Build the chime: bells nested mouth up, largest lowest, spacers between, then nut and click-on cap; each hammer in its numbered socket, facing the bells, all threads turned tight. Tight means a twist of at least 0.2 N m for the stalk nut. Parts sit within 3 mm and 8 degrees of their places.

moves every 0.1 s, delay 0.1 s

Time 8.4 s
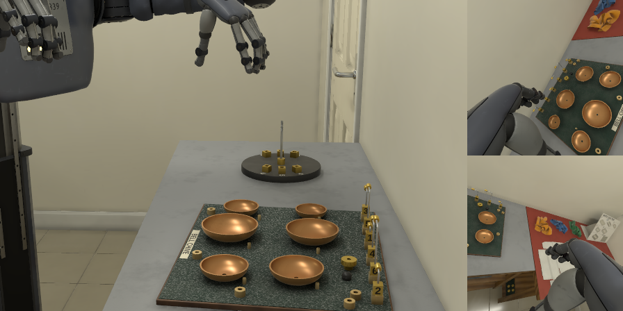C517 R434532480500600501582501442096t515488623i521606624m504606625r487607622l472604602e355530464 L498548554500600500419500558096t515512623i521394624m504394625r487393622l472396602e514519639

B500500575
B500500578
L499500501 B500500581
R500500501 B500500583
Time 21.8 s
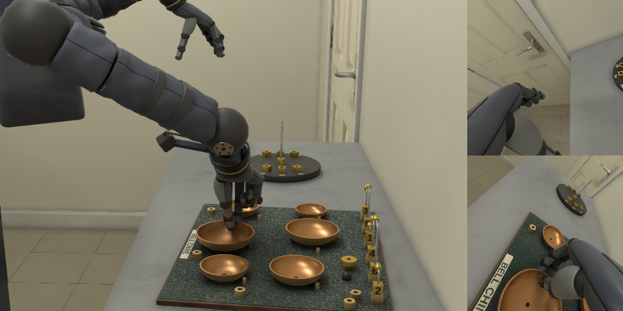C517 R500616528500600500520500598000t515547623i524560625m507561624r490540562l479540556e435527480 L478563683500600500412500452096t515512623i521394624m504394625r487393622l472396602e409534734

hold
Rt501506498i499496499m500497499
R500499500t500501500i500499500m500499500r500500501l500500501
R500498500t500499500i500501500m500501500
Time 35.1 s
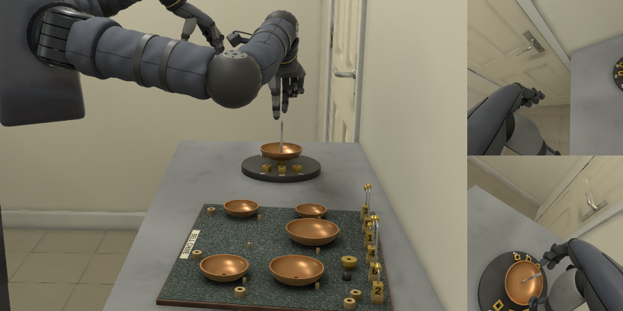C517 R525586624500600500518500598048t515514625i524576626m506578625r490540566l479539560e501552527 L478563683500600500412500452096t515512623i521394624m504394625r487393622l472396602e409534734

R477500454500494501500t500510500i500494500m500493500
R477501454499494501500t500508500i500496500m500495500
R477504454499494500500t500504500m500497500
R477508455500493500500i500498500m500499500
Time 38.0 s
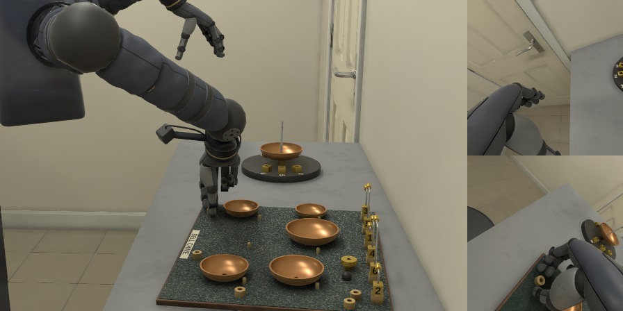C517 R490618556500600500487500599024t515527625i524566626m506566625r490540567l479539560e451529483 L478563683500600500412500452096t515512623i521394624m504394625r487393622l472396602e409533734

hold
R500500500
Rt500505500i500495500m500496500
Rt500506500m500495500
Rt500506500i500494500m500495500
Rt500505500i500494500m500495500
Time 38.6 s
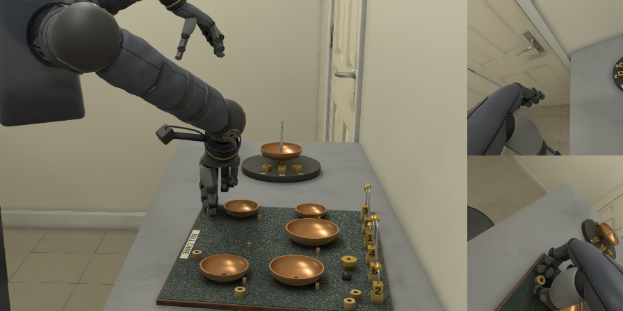C517 R490618556500600500487500599017t515531625i524563626m506563625r490540567l479539560e451529483 L478563683500600500412500452096t515512623i521394624m504394625r487393622l472396602e409533734

Rt500505500i500494500m500495500
Rt500501500i500499500m500495500
Rt500504499i499497499m500499499
Rt500508497i499496498m500498498r500500498l500501498
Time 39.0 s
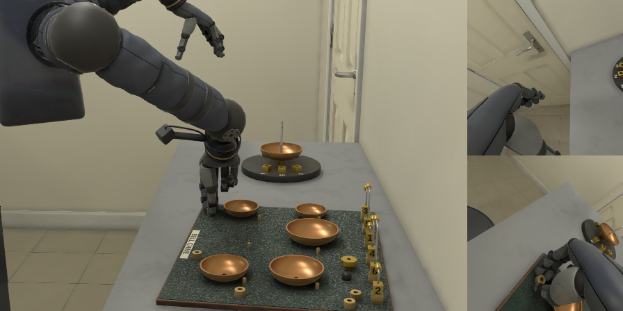C517 R490618556500600500487500599010t515533625i524558626m506558626r490540567l479539560e451529483 L478563683500600500412500452096t515512623i521394624m504394625r487393622l472396602e409533734

Rt500507498m500499499r500500497l501500497
Rm500498499r500500497l501500497
Rr500500497l501500497
Ri500498500r500500497
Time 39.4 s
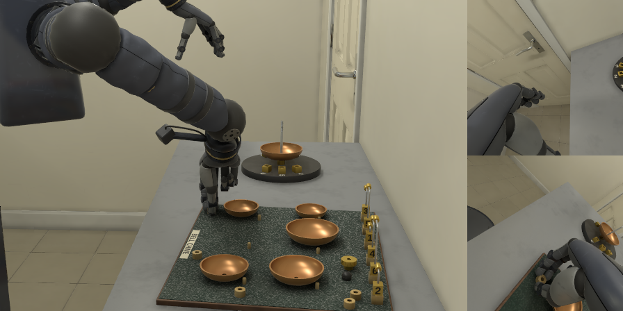C517 R490618556500600500487500599008t515535624i524557625m506559625r490540564l479539557e451529483 L478563683500600500412500452096t515512623i521394624m504394625r487393622l472396602e409533734

hold
R500498500r500501498l500501499
R501489502
R503479507500501500500
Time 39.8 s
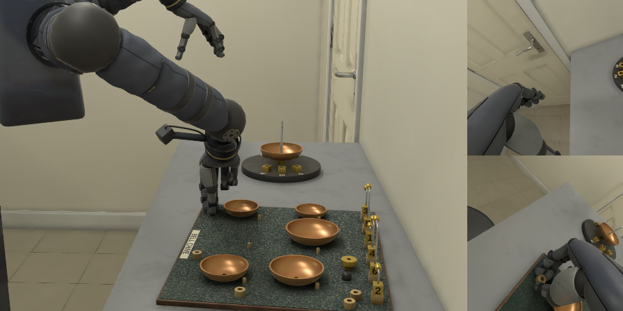C517 R490618556500600500487500599008t515535624i524557626m506559625r491540561l479540555e451529483 L478563683500600500412500452096t515512623i521394624m504394625r487393622l472396602e409533734

R511477521500503500500
R519480536500505500500
R524482545500507500500
R525482548500507500500t500506498i499497498m500496498r499501499
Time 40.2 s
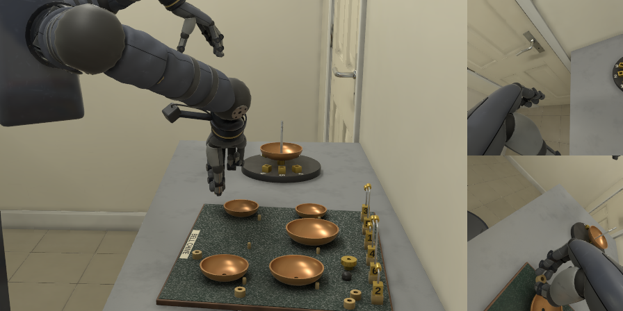C517 R494609564500600500491500600008t515535624i524557626m506559625r491541560l479540554e455531484 L478563683500600500412500452096t515512623i521394624m504394625r487393622l472396602e409533734

R524482548500507500500l500501499
R524482547501507500500t500505499i499498499m500497499
R524481547501507500500
R525482547500507500500t500506498
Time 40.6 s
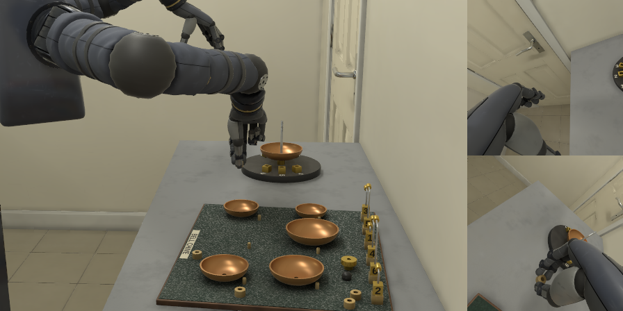C517 R505602584500600500501500600008t515535624i524557625m506558625r490542559l478541554e471541491 L478563683500600500412500452096t515512623i521394624m504394625r487393622l472396602e409533734

R525482547500508499500i499497499
R524482547500508499500t500507498i499496499m500496498r500501499e537512537
R523482547500507500500l500500499e535507539
R523482547500506500500r500501499
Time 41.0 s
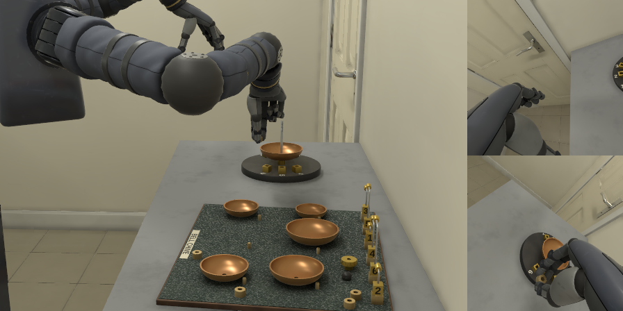C517 R515594604500600500512500599008t515536624i524558625m506559625r490542559l478541553e488549506 L478563683500600500412500452096t515512623i521394624m504394625r487393622l472396602e409534734

R524485546500506499500r500500499
R523489544501505499500
R518497535501503499500
R513503525
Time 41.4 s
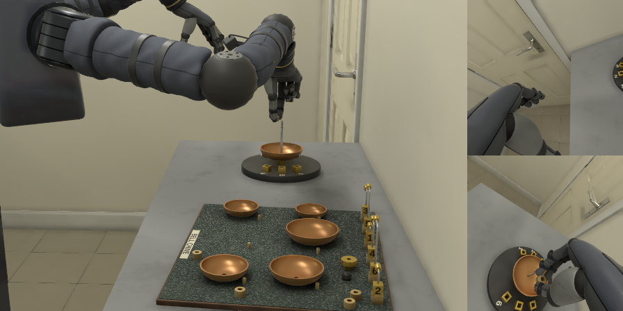C517 R525588624500600500520500598008t515535624i524557625m506558625r490542558l478541553e500551525 L478563683500600500412500452096t515512623i521394624m504394625r487393622l472396602e409534734

R506504512500501500500
R502501503
hold
hold
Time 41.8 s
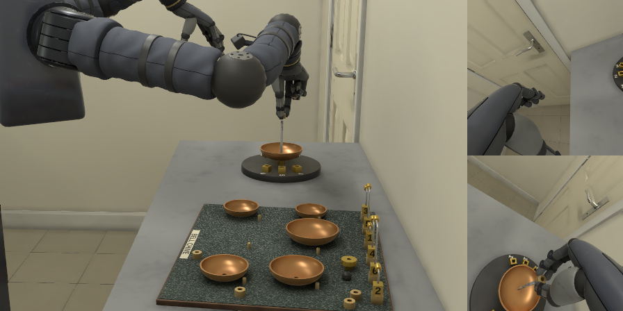C517 R528589631499600500522501598008t515535624i524557625m506558625r490542558l478541552e503553532 L478563683500600500412500452096t515512623i521394624m504394625r487393622l472396602e409534734

R499503500
R498506499
R498506499
R499505499
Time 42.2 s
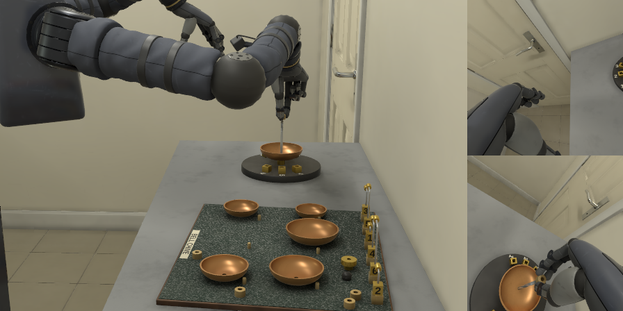C517 R528590631500600500521500598008t515535624i524557625m506558625r490542558l478541552e503553532 L478563683500600500412500452096t515512623i521394624m504394625r487393622l472396602e409534734

R500503500
R500502500
hold
hold
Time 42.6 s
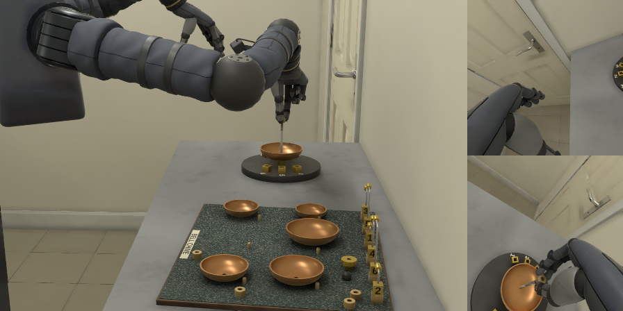C517 R528592631500600500521500598007t515536624i524557625m506558625r490542558l478541552e502554532 L478563683500600500412500452096t515512623i521394624m504394625r487393622l472396602e409534734

R500510500
R500520500
R500527500
R500529500
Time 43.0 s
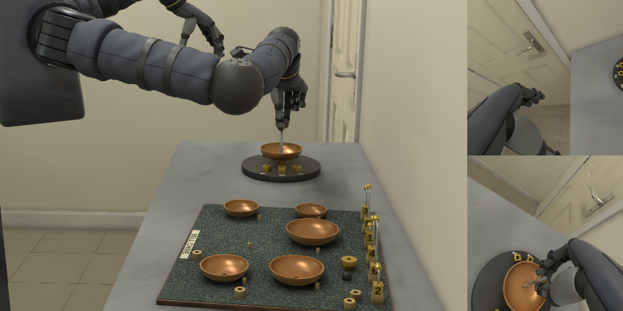C517 R528597631500600500521500598007t515536624i524557625m506558625r490542558l478541552e502555531 L478563683500600500412500452096t515512623i521394624m504394625r487393622l472396602e409534734

R499529500t501506498i500497499m500497499e498508499
R499527500t500505498i500498499m500498499
R499522500r500500501l501500501
R499516500
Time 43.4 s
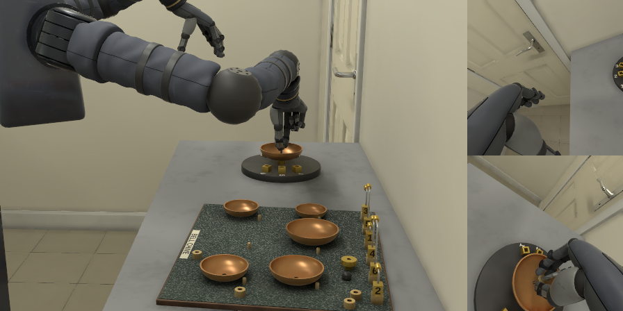C517 R528609631499600500522500598008t515536624i524557625m506559625r490542558l478541552e501559531 L478563683500600500412500452096t515512623i521394624m504394625r487393622l472396602e409534734

R500508500t501505499m500497499
Ri499498500l500499501
hold
Rr500499501
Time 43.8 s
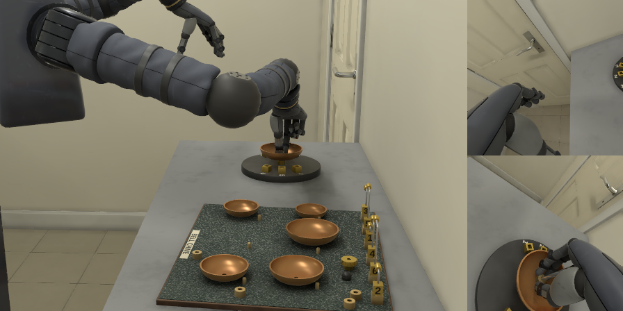C517 R528612631500600500522500598008t515535624i524557626m506559625r490542559l478541554e501561531 L478563683500600500412500452096t515512623i521394624m504394625r487393622l472396602e409534734

hold
hold
R499499500t500502500i500499500m500499500
R499498500t499500500i500499500m500499500r500501499
Rt500499500i500502500m500501500
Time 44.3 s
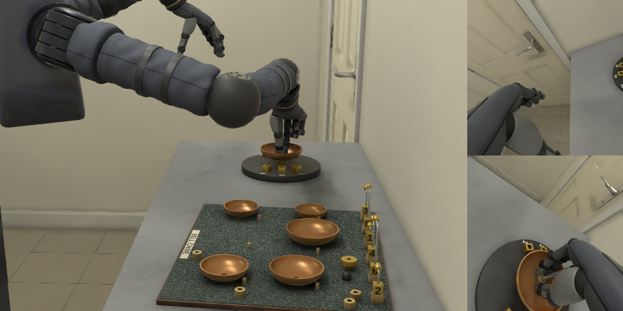C517 R528612631500600500522500598008t515535624i524558626m506559625r490541560l478540554e501561531 L478563683500600500412500452096t515512623i521394624m504394625r487393622l472396602e409534734

R500496500t500497500i500503500m500503500
R500488500t501496500i500505500m500504500
R500479500t500493500i500509500m500508500r500499502l500500501
R500468499t500486500i500515500m500515500r500500502l501499502
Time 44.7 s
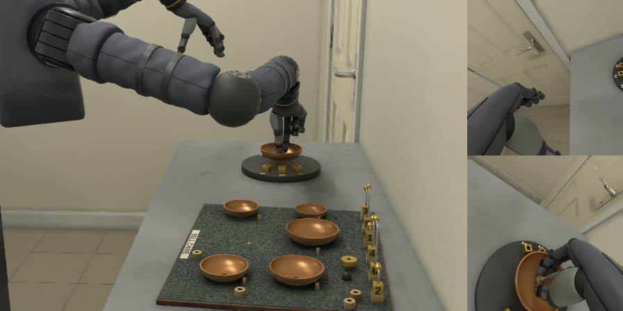C517 R528609631500600500521500598014t515532625i524561626m507562625r490542559l478540554e501560531 L478563683500600500412500452096t515512623i521394624m504394625r487393622l472396602e409534734

R500459499t500479500i499518500m500521500r500500502l501499504
R500456499t500475500i500524500m500525500r500500502l500499504
R500457495t500476500i500526500m500526500r500500502l500500502
R501465479t500481499i500520499r500500502l500500502e496482484
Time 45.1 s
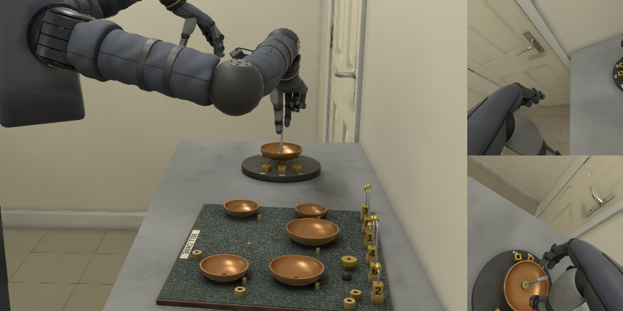C517 R528594631500600500521500598059t515510625i524583626m507585626r490542562l479539558e502555531 L478563683500600500412500452096t515512623i521394624m504394625r487393622l472396602e409534734

R503474462t500489498r500500502
R504481451t500495499
R504484448m500501500r500499501
R504485449r500499501
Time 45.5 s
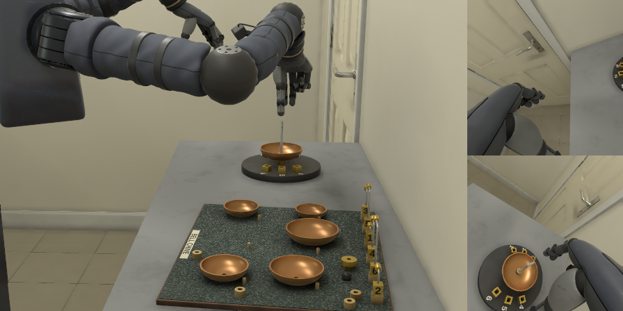C517 R529582617500600500522500598096t515491624i524601626m507603626r490542564l478539560e498549520 L478563683500600500412500452096t515512623i521394624m504394625r487393622l472396602e409534734

R504486450
R504488450r500499501
R504491449
R504496447
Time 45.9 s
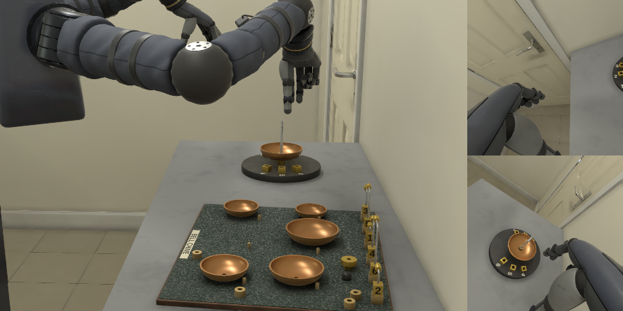C517 R531576595500600500521500598096t515490624i524601626m507603626r490540565l478539560e488545506 L478563683500600500412500453096t515512623i521394624m504394625r487393622l472396602e409534734

R504502447
R504509449
R505514450
R504519452
